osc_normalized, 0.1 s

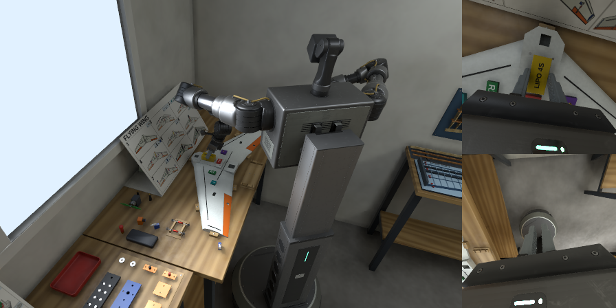R 402 -286 171, 0 0 -100, -37 -93 0, 12. L 444 342 74, 19 31 -93, 85 -53 0, 35. Base. Camera -838 576 1116, 75 -21 -62, -24 -97 4

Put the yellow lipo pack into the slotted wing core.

[0.000, 0.000, 0.000, 0.000, 0.000, 0.000, 0.79, 0.000, 0.000, -0.008, 0.000, 0.000, 0.000, 1.00, 0.000, 0.000, 0.000]
